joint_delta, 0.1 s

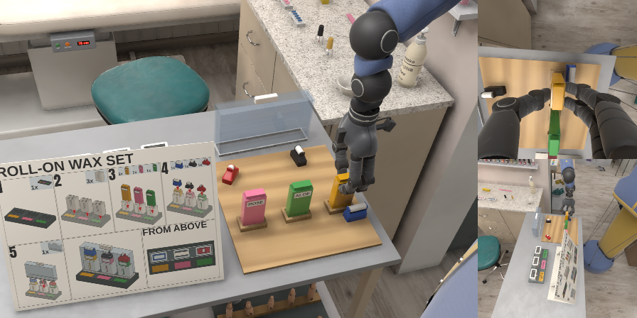R joints 98 53 -124 132 -65 -14 14, 502 -281 968, -2 1 -100, -88 48 2, 19, tips 0 -21 176, 15 20 177, -15 20 177. Torso joints 873. Base. Camera 119 511 1831, 48 -53 -70, -71 -71 5

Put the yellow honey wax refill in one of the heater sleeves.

R502499501501498502502485t500524489i500480492m500481493 B500500500
